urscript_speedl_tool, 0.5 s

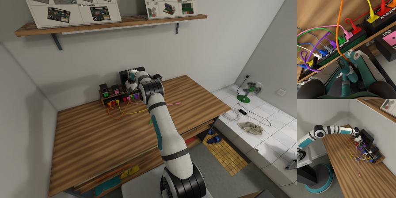R -166 682 858, -18 91 37, -40 -42 82, 26, tips 0 28 100, 8 -4 146, 9 13 146, -13 14 149, -14 0 149. Base. Camera 835, 0 68 73, 100 0 0

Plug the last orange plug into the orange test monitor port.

speedl(in_tool([-0.002, 0.008, 0.002, -0.06, -0.01, 0.00]), a=5)
rq_move(216)
set_thumb([0.000, 0.000, 0.000])
set_index([0.001, 0.003, 0.001])
set_middle([0.019, -0.004, 0.006])
set_ring([-0.001, 0.002, -0.008])
set_little([-0.002, 0.000, 0.002])
set_base([0.000, 0.000, 0.000])
